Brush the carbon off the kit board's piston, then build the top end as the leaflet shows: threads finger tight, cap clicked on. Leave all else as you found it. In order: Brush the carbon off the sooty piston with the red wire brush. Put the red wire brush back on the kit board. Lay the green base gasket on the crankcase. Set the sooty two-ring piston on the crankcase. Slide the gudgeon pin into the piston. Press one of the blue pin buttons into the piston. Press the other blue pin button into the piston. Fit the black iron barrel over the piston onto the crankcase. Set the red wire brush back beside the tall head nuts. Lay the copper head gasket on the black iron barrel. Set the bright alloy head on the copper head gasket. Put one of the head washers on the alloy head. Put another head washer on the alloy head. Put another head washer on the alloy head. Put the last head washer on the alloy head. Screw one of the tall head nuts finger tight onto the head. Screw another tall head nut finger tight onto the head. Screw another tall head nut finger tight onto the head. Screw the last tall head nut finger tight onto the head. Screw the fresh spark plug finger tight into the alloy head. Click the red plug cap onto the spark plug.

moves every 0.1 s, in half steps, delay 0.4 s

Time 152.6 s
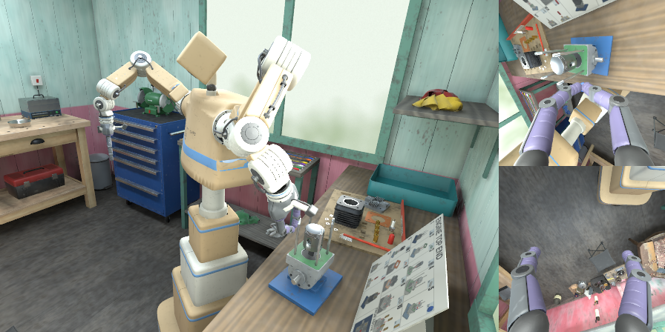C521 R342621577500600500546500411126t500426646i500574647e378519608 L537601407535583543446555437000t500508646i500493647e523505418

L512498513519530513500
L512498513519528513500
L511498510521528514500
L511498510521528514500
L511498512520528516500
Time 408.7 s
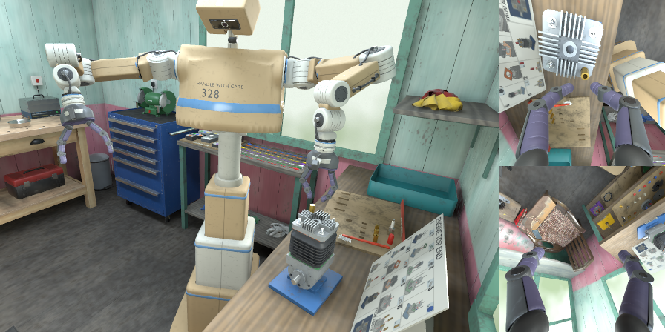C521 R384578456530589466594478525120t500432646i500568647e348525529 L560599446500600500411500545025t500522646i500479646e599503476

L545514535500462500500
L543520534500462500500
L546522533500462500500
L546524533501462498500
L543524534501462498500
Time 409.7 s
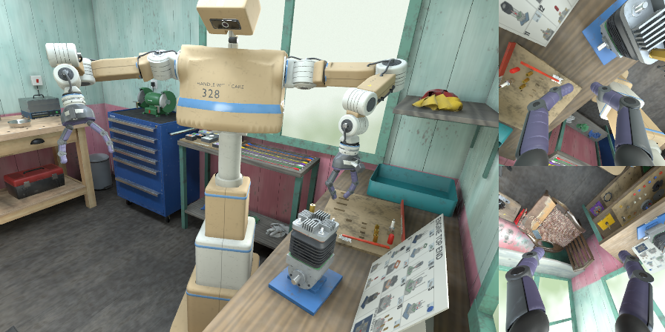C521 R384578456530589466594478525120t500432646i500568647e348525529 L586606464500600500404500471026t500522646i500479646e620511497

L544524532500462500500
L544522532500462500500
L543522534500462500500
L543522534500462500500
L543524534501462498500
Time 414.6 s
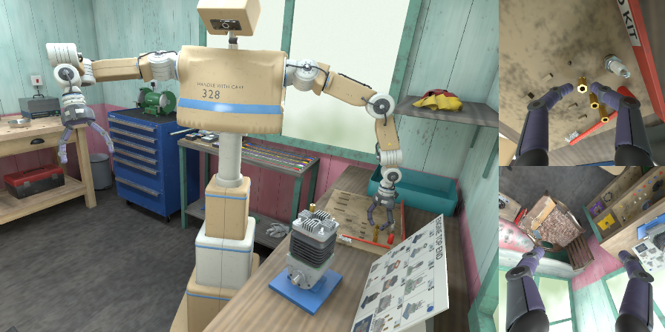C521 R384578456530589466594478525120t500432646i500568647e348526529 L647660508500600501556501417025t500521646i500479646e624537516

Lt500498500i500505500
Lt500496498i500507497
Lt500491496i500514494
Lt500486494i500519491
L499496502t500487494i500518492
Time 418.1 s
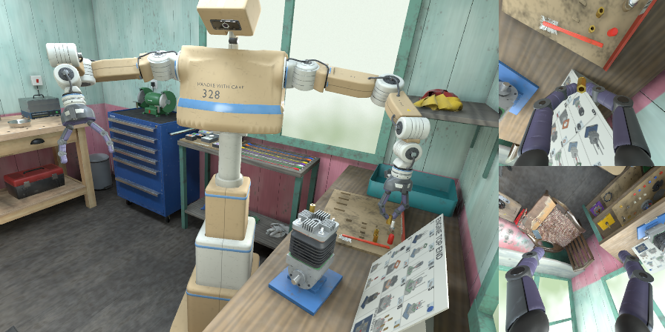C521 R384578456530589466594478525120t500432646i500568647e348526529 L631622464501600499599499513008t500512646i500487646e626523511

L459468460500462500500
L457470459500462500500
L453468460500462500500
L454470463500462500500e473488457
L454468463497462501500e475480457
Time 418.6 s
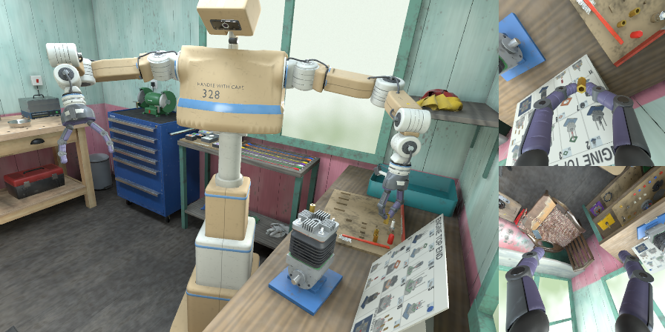C521 R384578456530589466594478525120t500432646i500568647e348525529 L621615451501600499588500547008t500512646i500487646e622524502

L452468466497462501500e474478459
L447468469499462502500e470474460
L447468469500462500500e465474456
L446470473500462500500e465476460
L443468474499462502500e464476464
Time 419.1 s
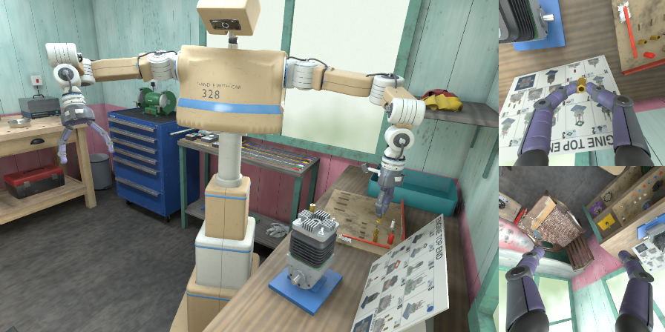C521 R384578456530589466594478525120t500432646i500568647e348525529 L609607440501600498565501576008t500512646i500487646e616521492

L443468474497462501500e463472466
L443468476498462499500e458472464
L442472478499462502500e455470465
L443478480499460502500e452474466
L441484481499460502500e452480468
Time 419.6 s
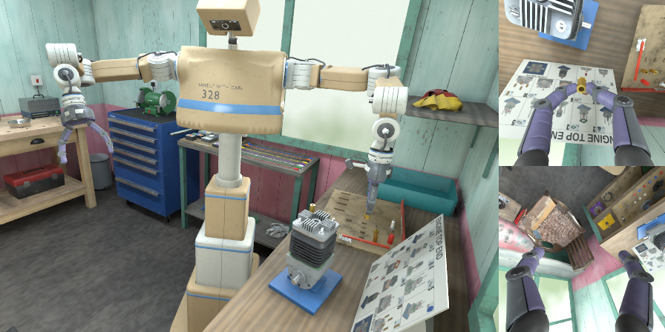C521 R384578456530589466594478525120t500432646i500568647e348526529 L594599431501600498535501594008t500512646i500487646e608515482

L440494485499462502500e451486470
L438496484497462501500e452492473
L441498488497462501500
L443502488499464502500
L451508489499470502500
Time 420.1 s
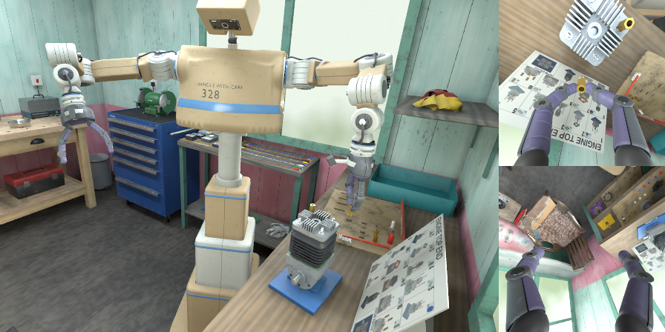C521 R384578456530589466594478525120t500432646i500568647e348525529 L578594425501600498498502600008t500512646i500487646e597507474

L468518495499480502500
L487524500498490499500
L499520502
L501508503499500502500
L501502503499500502500
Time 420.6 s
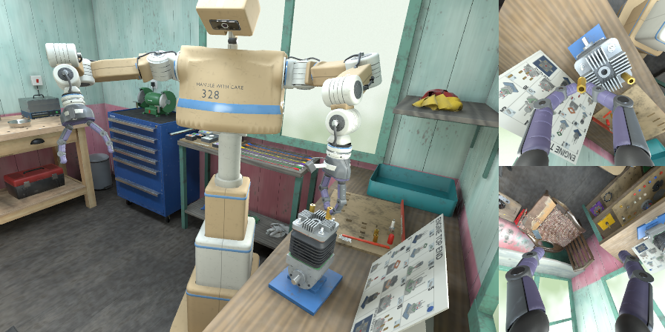C521 R384578456530589466594478525120t500432646i500568647e348525529 L562595420501600498467503595008t500512646i500487646e586508468

hold
hold
L502498505
hold
hold
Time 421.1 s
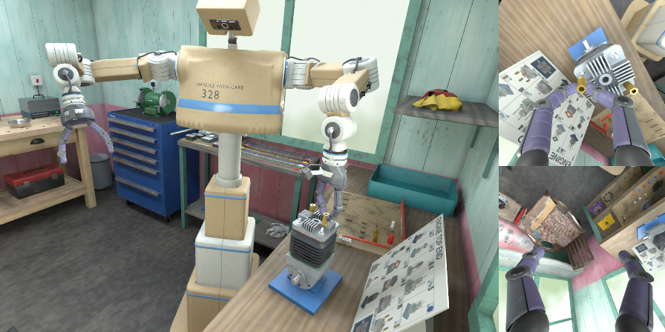C521 R384578456530589466594478525120t500432646i500568647e348525529 L561599420501600497464503593008t500512646i500487646e584511467

hold
hold
L503498503
hold
L502498505
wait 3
L497506501
L494514500
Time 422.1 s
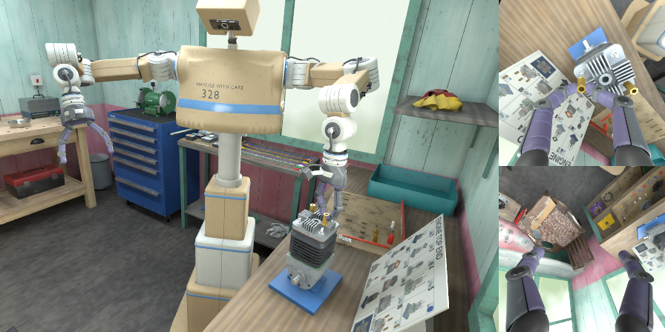C521 R384578456530589466594478525120t500432646i500568647e348525529 L561599420501600497465503593008t500512646i500487646e585511467

L496510501
hold
L501498503500500500500
hold
hold
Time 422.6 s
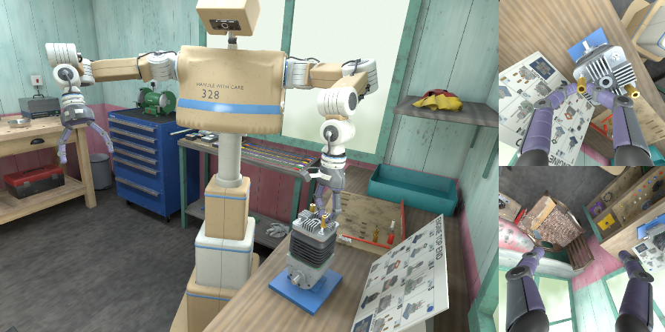C521 R384578456530589466594478525120t500432646i500568647e348525529 L560602420501600497465503593008t500512646i500487646e584512466

L501502504
L501506504
L501506503
L501504503
L501502503
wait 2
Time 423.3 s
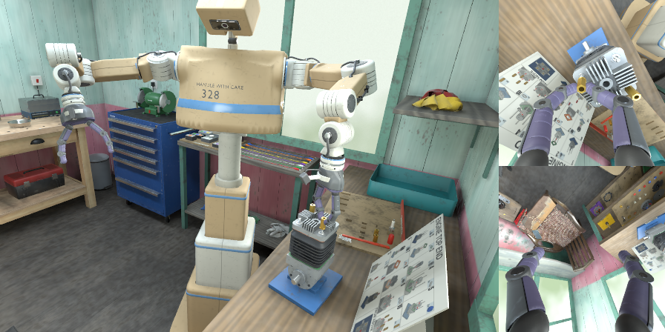C521 R384578456530589466594478525120t500432646i500568647e348525529 L560603420501600497465503593008t500512646i500487646e583513466

L502502505502500501500t500485493i500522489
L502504505504500501500t500482491i500527486
L503506503504500501500t500481491
L503506503504506501500i500527485
L503504503502542501500
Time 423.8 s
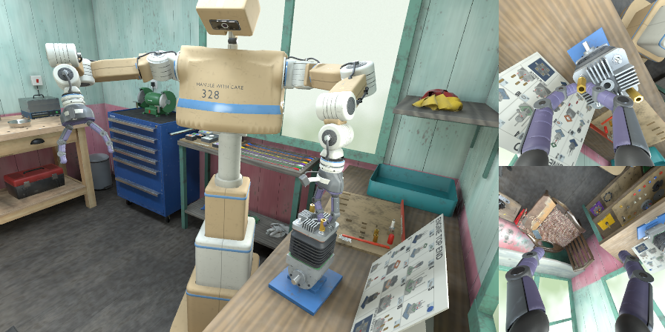C521 R384578456530589466594478525120t500432646i500568647e348525529 L560604420501600497465503593008t500512646i500487646e582514466

L502502505500582500500e491488497
L502500505500600500500
L503500503500606500500
L503500503500602500500
L502500505500602500500
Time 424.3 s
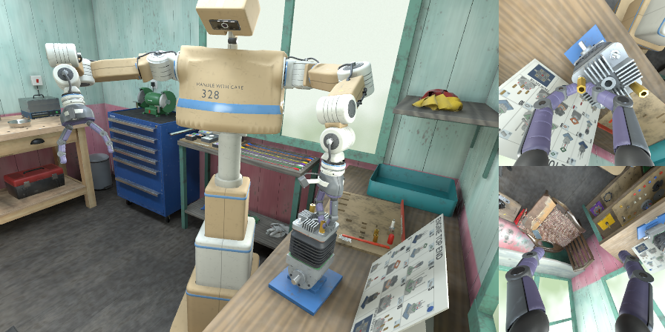C521 R384578456530589466594478525120t500432646i500568647e348525529 L560605420500600500485500599008t500512645i500488646e581514465

L502500505500604500500e492500497
L502502505502604501500e495512496
L502502505502602501500
L502500505500604500500e492504497
L502500505500604500500e492508497
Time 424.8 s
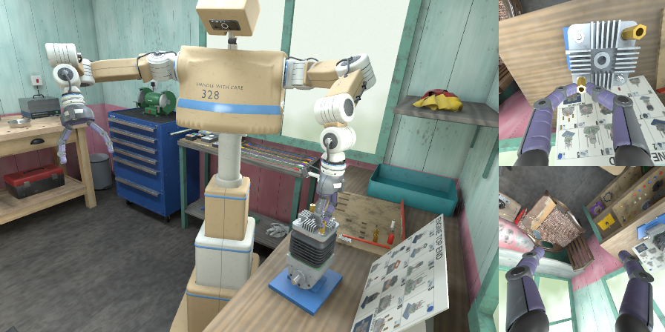C521 R384578456530589466594478525120t500432646i500568647e348526529 L560605420500600500573500569008t500512645i500488646e580510465

L502500505500602500500
L502500505500604500500e491504497
L501500504498604499500e494510498
L502500505498602499500
L502500505500604500500e491502497
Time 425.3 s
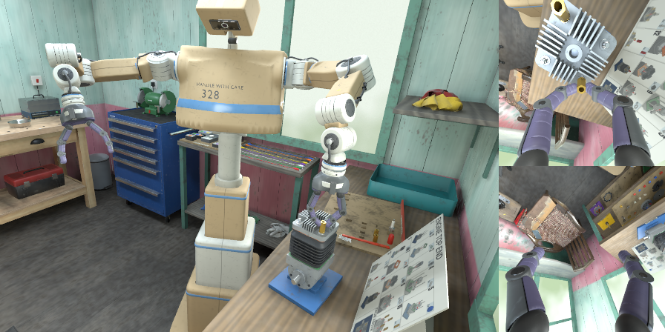C521 R384578456530589466594478525120t500432646i500568647e348525529 L560605419499600500598501479008t500512645i500488646e580511465

L502500505501602498500e489508496
L502500505500604500500
L502500505500602500500e492502497
L502500505500604500500e492510497
L502500505500602500500
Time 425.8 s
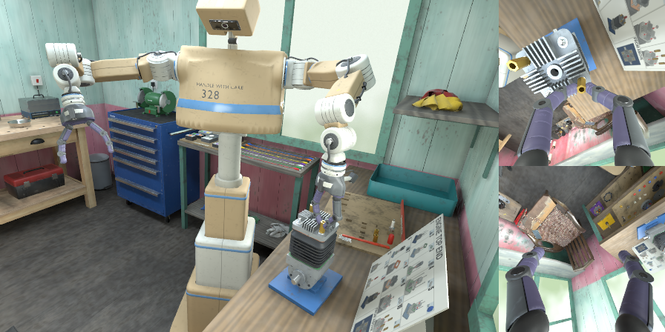C521 R384578456530589466594478525120t500432646i500568647e348525529 L560605419499600500538500407008t500512646i500488646e580510465

L502500505500600500500e491500497
L502500505500602500500e492508497
L502500505500604500500
L502500505500602500500e497502497
L502500505500602500500e499508497
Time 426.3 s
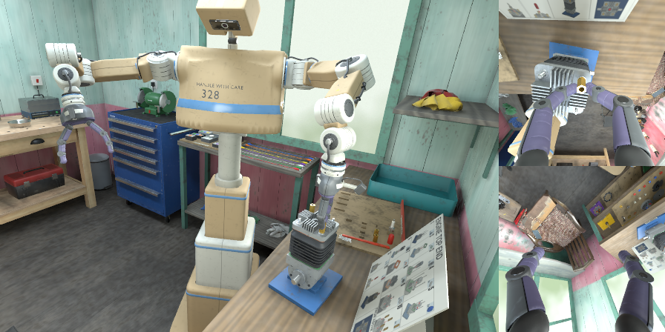C521 R384578456530589466594478525120t500432646i500568647e348525529 L560605419500600501445500416008t500512646i500488646e579510465

L502500505500602500500
L502500505500596500500t500486494i500521491
L502500505500562500500t500495498i500507497
Lt500501500i500499500
Lt500503500i500497500
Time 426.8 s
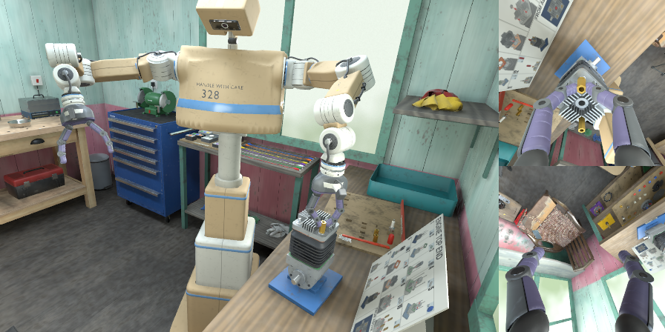C521 R384578456530589466594478525120t500432646i500568647e348525529 L560606420500600500400500497008t500512646i500488646e579511465

Lt500505500i500496500
hold
L503498503
Lt500502500
L503498503500494500500t500502500
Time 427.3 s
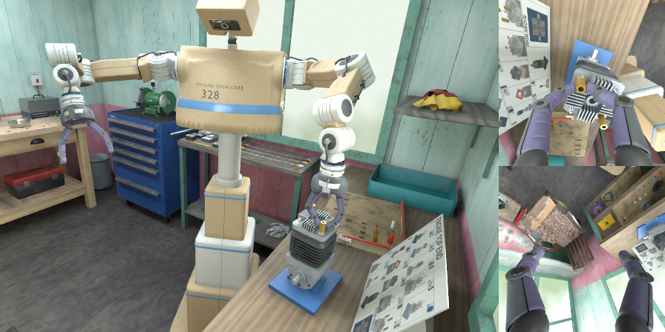C521 R384578456530589466594478525120t500432646i500568647e348526529 L560606420500600500406500534013t500514646i500485646e579509465

L501498503500456500500i500499500
L501498503499416502500
L501498503499396502500
L503498503500394500500
L502498505500394500500
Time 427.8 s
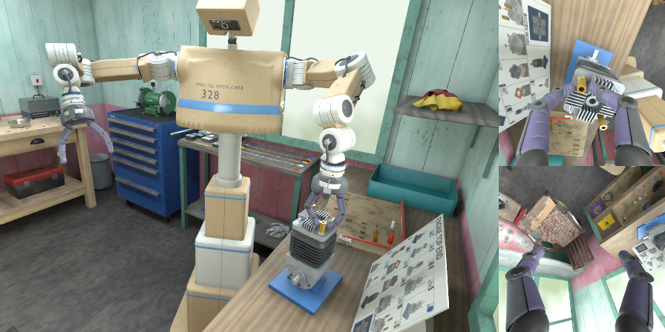C521 R384578456530589466594478525120t500432646i500568647e348526529 L560606420500600501404500528020t500519646i500482646e579509465

L501496504500392500500
L501498504500394500500
L501498504500394500500e494510498
L501498503500394500500e491500497
L501498503500394500500
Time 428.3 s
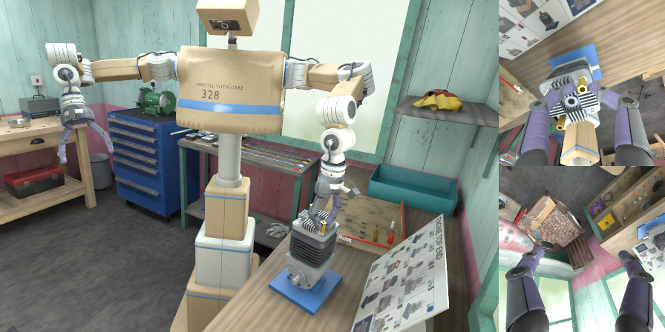C521 R384578456530589466594478525120t500432646i500568647e348526529 L560606420499600500423500436021t500519646i500481646e581514465

L501498503500392500500e491502497
L502498505500394500500e492496497
L501496504500394500500
L501498504500394500500e491500495
L503498503500392500500
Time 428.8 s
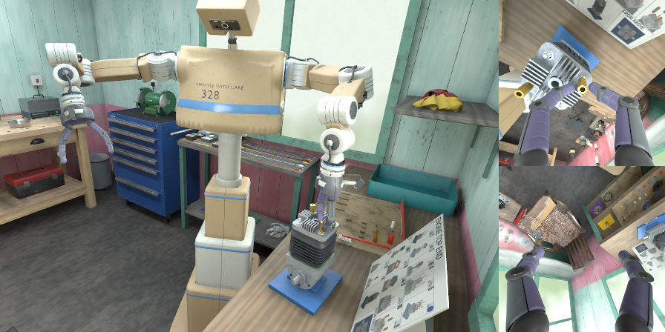C521 R384578456530589466594478525120t500432646i500568647e348526529 L560606420500600500513500401021t500519646i500481646e581516465

L501496503500394500500e491502497
L502498505500394500500e492500497
L501498503500394500500e491498495
Re502498494 L501498503499394502500e492498497
L501498503499392502500
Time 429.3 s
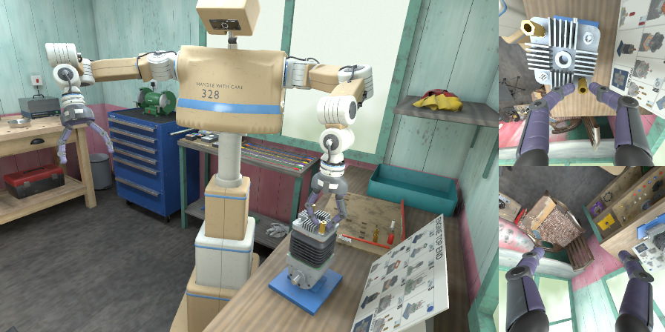C521 R384578456530589466594478525120t500432646i500568647e348525529 L560606420500600500591500458021t500519646i500481646e581516465

L503498503500392500500e491504497
L504500506500394500500e493500495
L501496503500394500500
L503498503500392500500e491500497
L502498505500392500500
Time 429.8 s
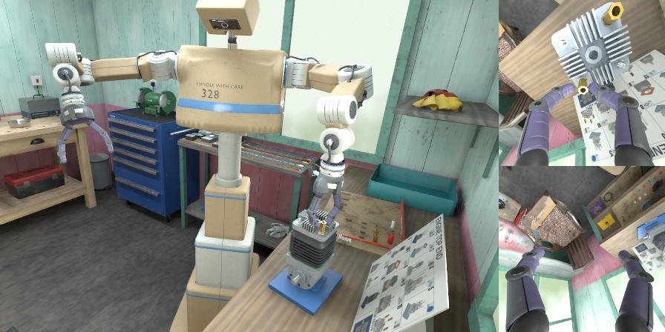C521 R384578456530589466594478525120t500432646i500568647e348525529 L560606420500600500584500554021t500519646i500481646e581516465

L502496505500400500500e494502498
L503498503500440500500
L501498503498476499500
hold
hold
